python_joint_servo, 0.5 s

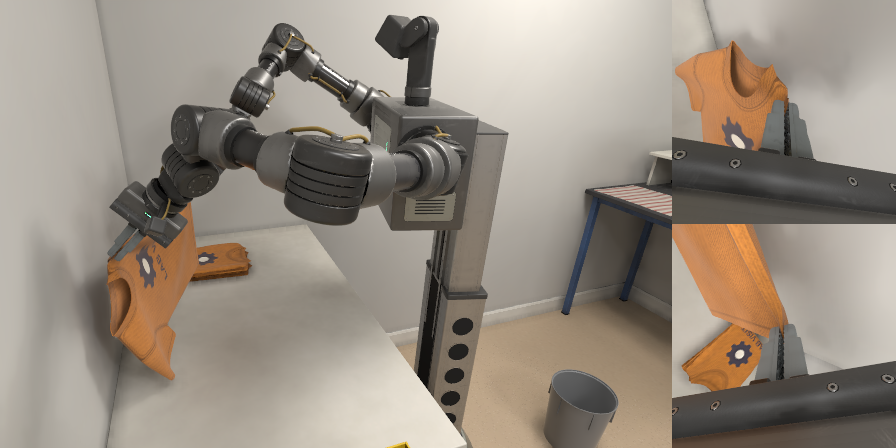R joints 126 1 -127 99 -56 -12 -82, 648 -69 385, 67 -3 -74, 74 -3 67, 4. L joints 104 54 -93 101 -65 -20 41, 665 372 387, 68 -3 -73, 73 -3 68, 3. Torso joints 828. Base. Camera 346 1066 730, -9 -92 -39, -100 8 2
right.servo_j([2.203, 0.023, -2.223, 1.736, -0.970, -0.204, -1.427])
right.gripper.move(0.004)
left.servo_j([1.823, 0.945, -1.630, 1.771, -1.136, -0.349, 0.724])
left.gripper.move(0.003)
torso.move(0.828)
base.move(0.000, 0.000, 0.000)

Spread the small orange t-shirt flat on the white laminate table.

right.servo_j([2.144, 0.081, -2.183, 1.612, -0.907, -0.223, -1.676])
left.servo_j([1.849, 0.928, -1.632, 1.815, -1.211, -0.425, 0.878])
left.gripper.move(0.000)
torso.move(0.829)
